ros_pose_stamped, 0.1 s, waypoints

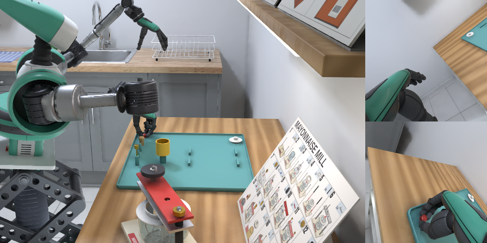R 411 49 21, 0 1 -100, 94 35 0, 8, tips 15 35 124, 24 57 125, 6 57 125, -9 40 63, -21 39 57. L 528 395 294, 0 1 -100, -94 34 1, 96, tips 15 12 123, 21 -106 124, 4 -106 125, -13 -107 122, -28 -104 102. Base. Camera 107 -1458 640, 28 90 -35, 96 -29 0
right_pose: {position: {x: 0.4114, y: 0.0491, z: 0.0205}, orientation: {x: -0.572, y: -0.820, z: -0.003, w: 0.005}}
right_gripper: {position: 0.0075}
right_thumb: {thumb_x: 0.0153, thumb_y: 0.0345, thumb_z: 0.1240}
right_index: {index_x: 0.0241, index_y: 0.0574, index_z: 0.1253}
right_middle: {middle_x: 0.0057, middle_y: 0.0567, middle_z: 0.1247}
right_ring: {ring_x: -0.0094, ring_y: 0.0403, ring_z: 0.0633}
right_little: {little_x: -0.0209, little_y: 0.0391, little_z: 0.0570}
left_pose: {position: {x: 0.5285, y: 0.3950, z: 0.2935}, orientation: {x: -0.574, y: 0.819, z: 0.004, w: 0.001}}
left_gripper: {position: 0.0960}
left_thumb: {thumb_x: 0.0151, thumb_y: 0.0120, thumb_z: 0.1231}
left_index: {index_x: 0.0211, index_y: -0.1057, index_z: 0.1242}
left_middle: {middle_x: 0.0040, middle_y: -0.1062, middle_z: 0.1253}
left_ring: {ring_x: -0.0125, ring_y: -0.1069, ring_z: 0.1215}
left_little: {little_x: -0.0281, little_y: -0.1044, little_z: 0.1022}
base: {forward: 0.0000, left: 0.0000, turn_left: 0.000}

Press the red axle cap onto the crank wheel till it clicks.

right_pose: {position: {x: 0.4114, y: 0.0487, z: 0.0193}, orientation: {x: -0.568, y: -0.823, z: -0.002, w: 0.005}}
right_gripper: {position: 0.0000}
right_thumb: {thumb_x: 0.0164, thumb_y: 0.0446, thumb_z: 0.1211}
right_index: {index_x: 0.0230, index_y: 0.0522, index_z: 0.1237}
right_middle: {middle_x: 0.0055, middle_y: 0.0532, middle_z: 0.1234}
right_ring: {ring_x: -0.0100, ring_y: 0.0404, ring_z: 0.0598}
right_little: {little_x: -0.0202, little_y: 0.0401, little_z: 0.0543}
left_pose: {position: {x: 0.5290, y: 0.3945, z: 0.2931}, orientation: {x: -0.577, y: 0.817, z: 0.002, w: 0.000}}
base: {forward: 0.0000, left: -0.0002, turn_left: -0.001}
